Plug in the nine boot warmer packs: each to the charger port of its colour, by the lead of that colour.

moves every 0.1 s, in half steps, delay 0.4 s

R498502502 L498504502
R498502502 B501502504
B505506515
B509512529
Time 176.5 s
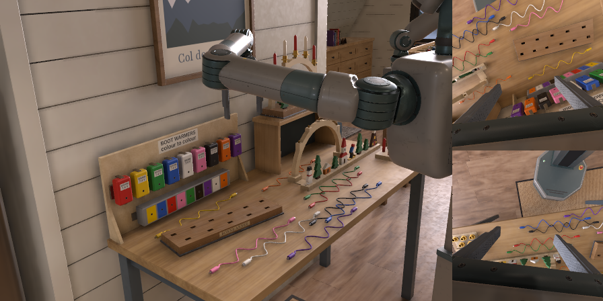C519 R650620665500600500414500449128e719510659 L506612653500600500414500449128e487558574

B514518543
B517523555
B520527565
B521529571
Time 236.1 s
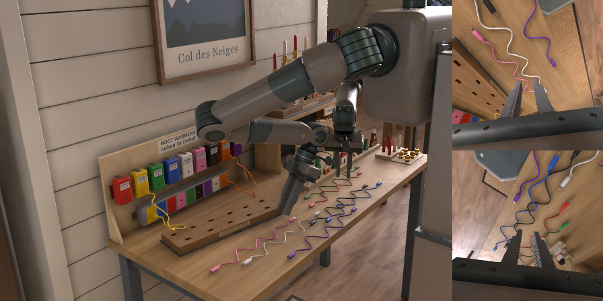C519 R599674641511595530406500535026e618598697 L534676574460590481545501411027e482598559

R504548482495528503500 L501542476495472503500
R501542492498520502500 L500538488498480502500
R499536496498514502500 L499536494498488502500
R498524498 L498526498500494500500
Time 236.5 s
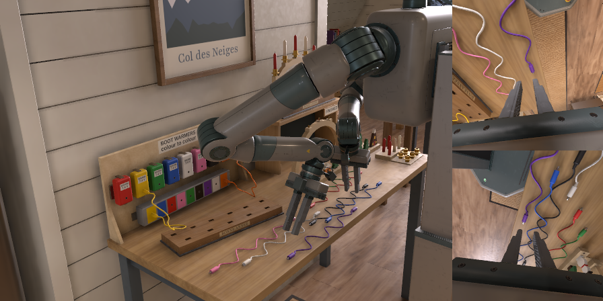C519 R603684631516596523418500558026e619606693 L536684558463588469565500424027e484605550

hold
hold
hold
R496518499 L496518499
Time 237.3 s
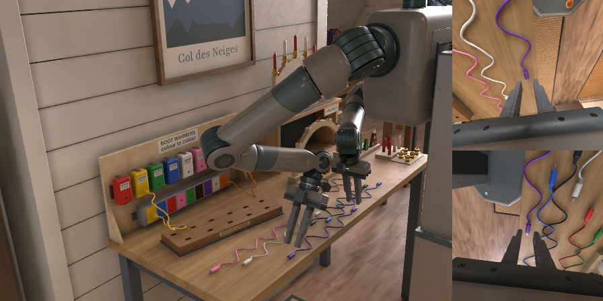C519 R604692629517597519426500568026e623610692 L537691556466587463574500432027e485608547

R498528500 L498530500
R498518500 L498520500
hold
hold
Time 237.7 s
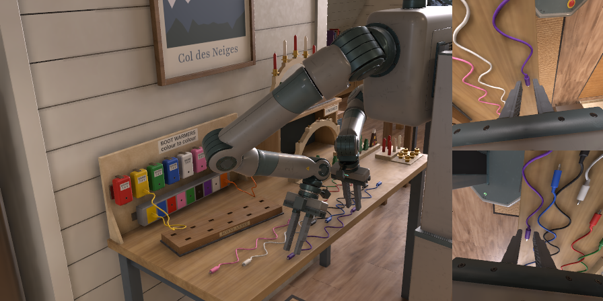C519 R603699629518597519426500567026e624613689 L537698556466587463574500432027e487610547

hold
R498506502500500500474 L498506500500500498474
hold
hold
hold
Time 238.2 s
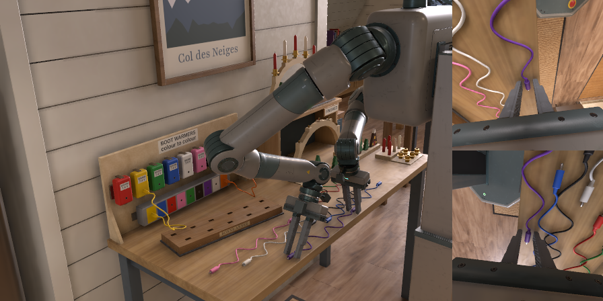C519 R604700629517597519426500567026e625613689 L537700556466586463574500432027e487611547

hold
hold
R495482503500498500500 L496488501500502500500
R495458503500492500500 L496468501500506500500
R493424505500482500500 L493444505500516500500
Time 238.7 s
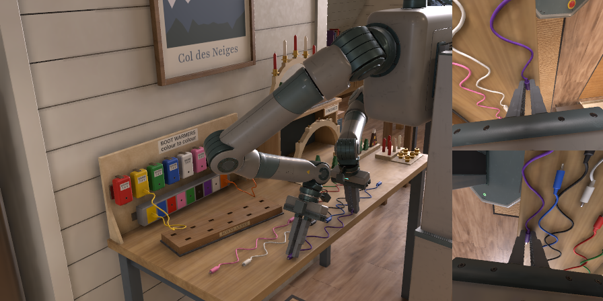C519 R604700628517597519426500567011e625613689 L537700556466587463574500432012e487611547

R491406507500472500500 L490428511500524500500
R484400516500462498500 L484424524500532500500
R478404525500456498500e457420534 L477426537500538500500e484460556
R468408538500454498500 L468432556498540500500
R459412549500454498500 L457434573498540502500
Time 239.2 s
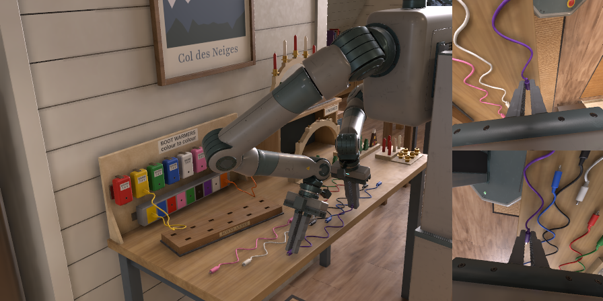C519 R603692629515597520422500563011e622608692 L536693556465587465570500428012e485608548

R445418559500454498500 L451438592498540502500
R436422566502454498500 L445442603500540500500
R429428571502454500500 L442446611500540500500
R423432574500454500500 L441448615500540500500
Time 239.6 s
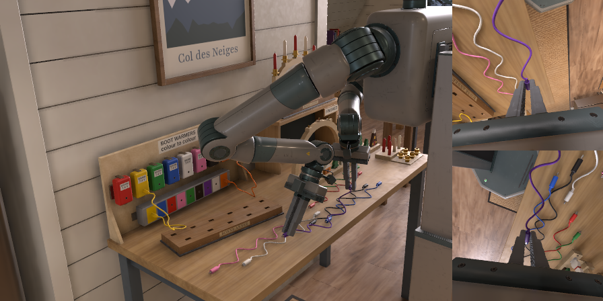C519 R599675634510597523409500541011e615594698 L533680563458587474552500415012e481599557

R417440575500456500500 L441452619500538500500
R411444574500456500500e516392533 L441454621502538500500
R407450574500456500500 L440460623502538500500
R399454573500454500500 L440464623502540500500e492412539
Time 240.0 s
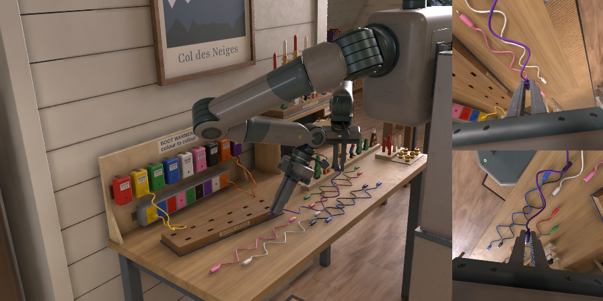C519 R589661645504597526401500514011e613575705 L523670581453587485531500405012e477585566

R393460570500454500500 L440468625500540500500
R389464569500454502500 L442472627500540500500
R384472566500454502500 L442482627500540498500
R380482566502454502500 L440494625502540498500
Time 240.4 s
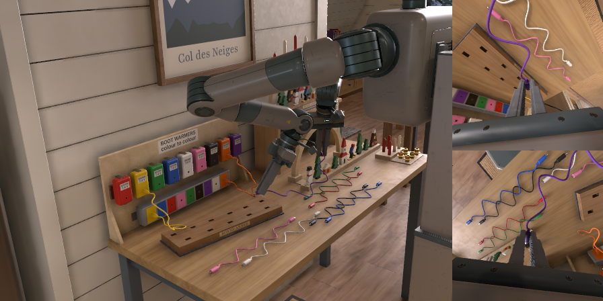C519 R574652658497597526401500488011e614559710 L514662602450587496508500400012e475571572

R374494563502454500500 L439510621502542500500
R374506563502456500500e477484489 L437524616502544500500e504482515
R378522564500458500500e474498486 L434544608502546500500e506492515
R384538566500464502500e472514484 L433562600502546498500e506502513
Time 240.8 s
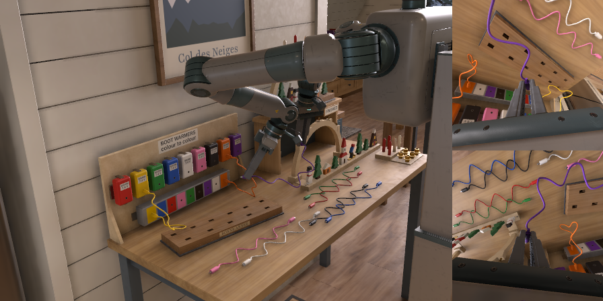C519 R555645669490597523408500461011e614550710 L504657623451587507485499401012e474560575

R391552567500468502500 L433578589502546500500e509522511
R401562569502474502500 L434592580502542500500e510534512
R412566566502480502500 L438596566502536500500
R423564562502486502500 L442594556502530500500e515558508
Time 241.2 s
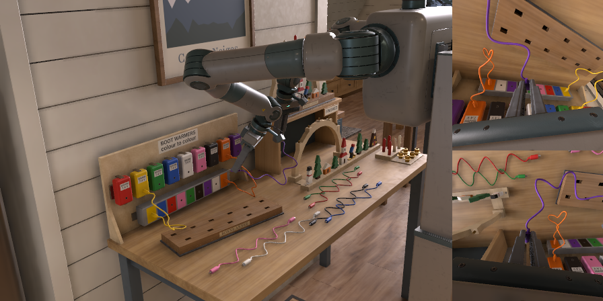C519 R534646680485597520421500439011e608549707 L493661643454587520460500408012e475558577

R436558554 L451584546500520500500e516566502
R449552543502494500500 L459574535500512500500
R463540533 L470558524
R473530522 L480542515502504500500
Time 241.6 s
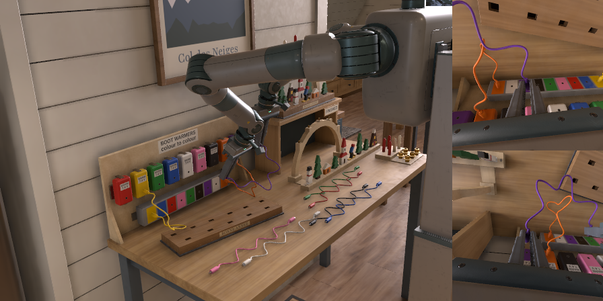C519 R518656692482597518431500428011e601557702 L482675657460586530439500421012e477565579

R484518512500500500500 L489524509
hold
L498506500
hold
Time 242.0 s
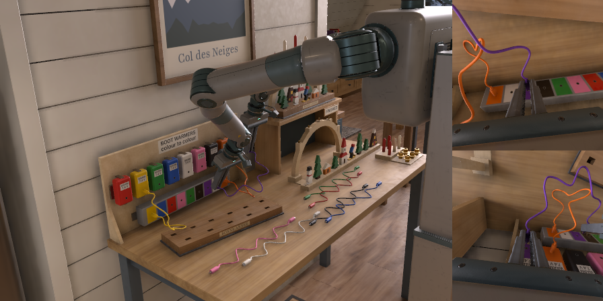C519 R509663699481597517433500426011e596563698 L475687663462587533434500425012e479574580

hold
hold
R492502501 L497504504
R487500504 L495504509498498498500
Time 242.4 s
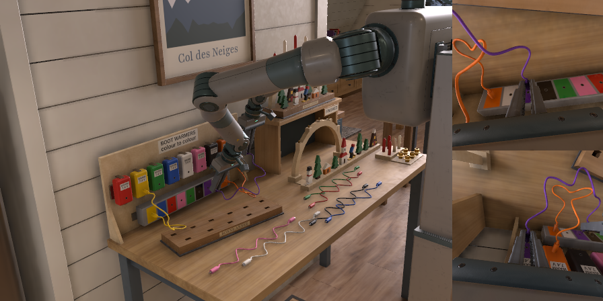C519 R508665700481597517433500426011e596564697 L475689664463586534433500426012e480575580

R483500508 L490502513
R482502510 L486502514
R480502513 L482502516
R477502517 L479502519
R475502521 L477502521
R472504524 L473502522
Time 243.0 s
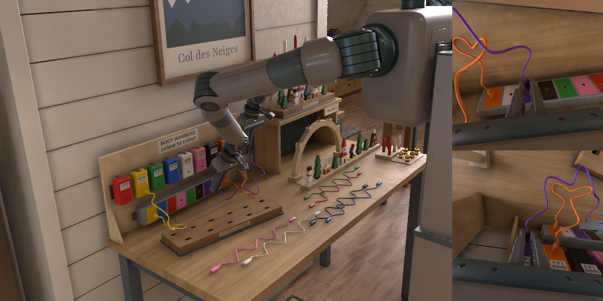C519 R506665701481597517433500426011e594565696 L474689665463587533433500425012e481575582

R472504524 L473502522
R477504519 L477502519504500503500
R489504509 L489502507
R498504502 L498502500
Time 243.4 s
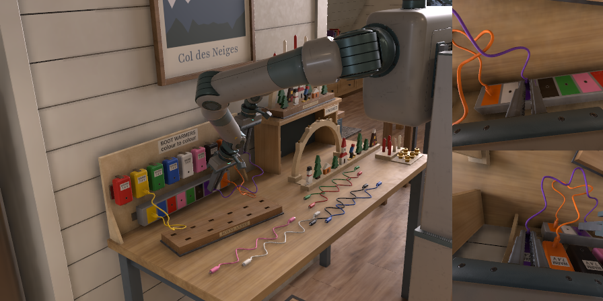C519 R504664703482597516433500426011e591567693 L472689667464588532434500425012e482575584

R500504500 L500502498
L500502498
hold
hold
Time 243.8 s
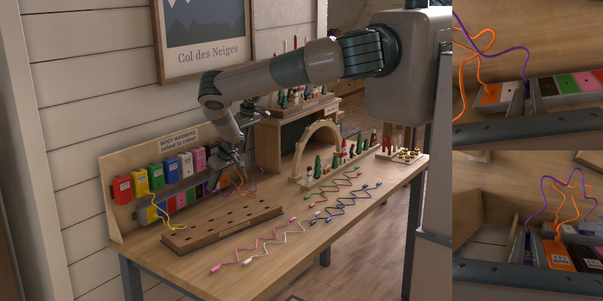C519 R503665703482597517433500426011e591567693 L471689668464587532434500425012e482575584

R498504502500500500515 L498502500500500500515
hold
R498504500
hold
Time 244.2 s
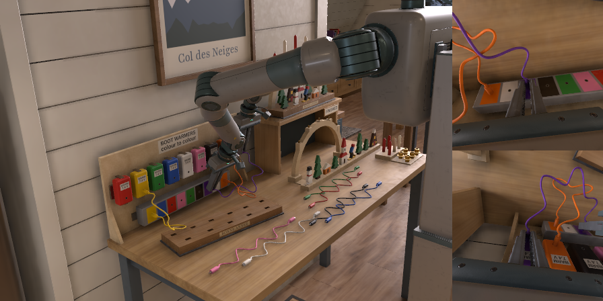C519 R503665703481597517433500426011e592566695 L471689668463587533433500425012e481575583

R498498498 L501498496
R503486496502502500500 L510480489500498500500
R507472493500506500500 L519458478500494500500
R522456489500518500500 L539434465498484498500
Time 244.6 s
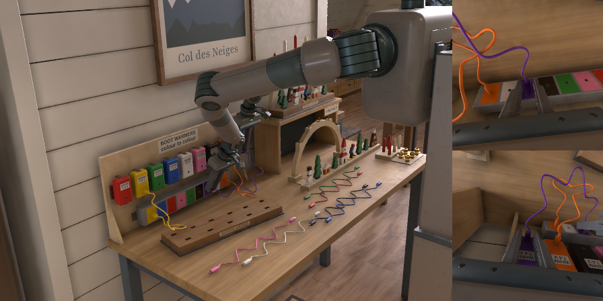C519 R503665703481597517433500426026e592566694 L471689668463587533433500425027e481575583

R540446486500530500500 L555422453497472495500
R567452483500540500500 L572432448495462493500e493452507
R591466483500546500500 L585450443495458491500
R616484480500548500500 L593478442495456491500
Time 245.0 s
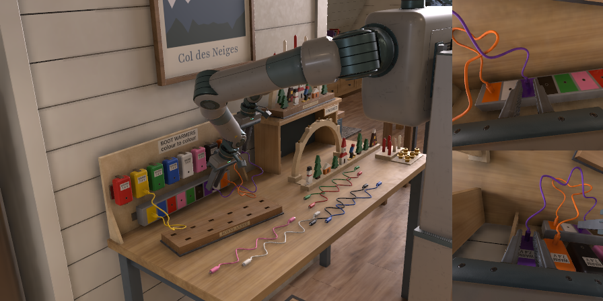C519 R504662703481597518431500427026e594563696 L474684666462587532435500424027e479571581

R630496480500546500500 L599498441495456493500
R638506479498544498500 L603512442495458493500
R640510481498542498500 L603518444497460493500
R642514482498542498500 L603522446497460493500
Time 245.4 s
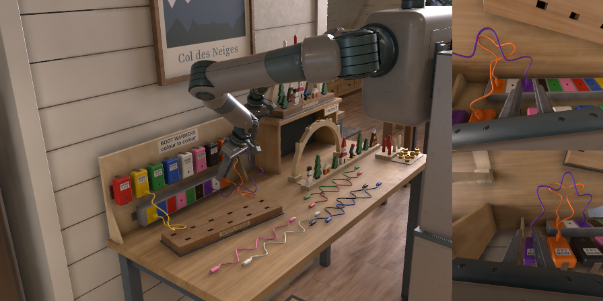C519 R516654700485596522416500445026e602555703 L486673657460589522453501412027e478566581

R642516480500542498500 L603524446499460494500
R642518480498542498500e594500535 L605522444499460494500
R643518478498540498500 L607520446499462494500
R641518477498540498500 L607520444499462496500
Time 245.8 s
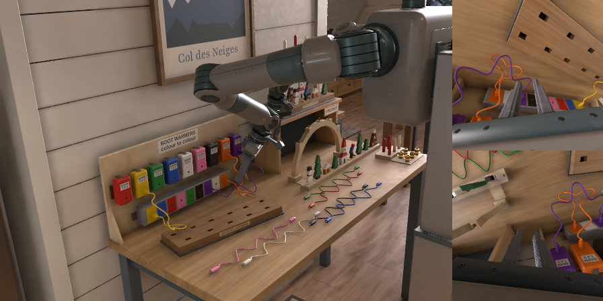C519 R540654697491596525405499469026e616553711 L504674648460591511476501403027e482572586

R641520477500540498500 L611518445499462494500
R641522477500542498500 L611518443499462494500
R639526475500542498500 L613514443501460494500
R637528473498542498500e605522513 L613514441501460494500
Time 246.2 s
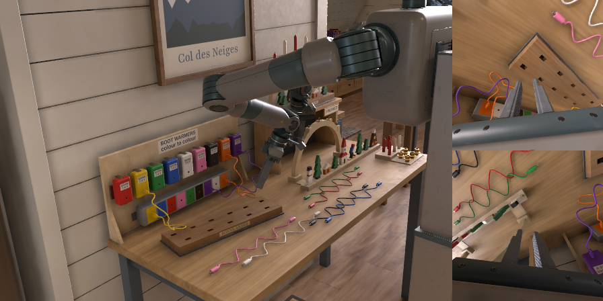C519 R565656694497597526400499493026e631554716 L523677638462592501499500400027e488581590

R635532471498542498500e604526507 L615512444501460494500e561560527
R635538471500542498500e605530503 L617512444501460494500e563558527
R631546470500544498500e605538497 L617512444501458494500e563540537
R621556473500544498500e600542492 L609516447503454492500e558538530
